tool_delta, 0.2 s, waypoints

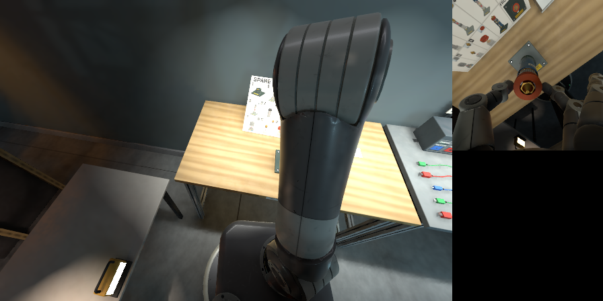R 323 553 487, 0 100 1, 55 0 -83, 54, tips 0 -40 176, 30 119 162, 0 37 178, -30 116 164. Base. Head 4 55. Camera 1605, 0 82 58, 100 0 0

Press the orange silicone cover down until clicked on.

R500500496500504500485t500502500i500499501m500496499r500500500 B500500500
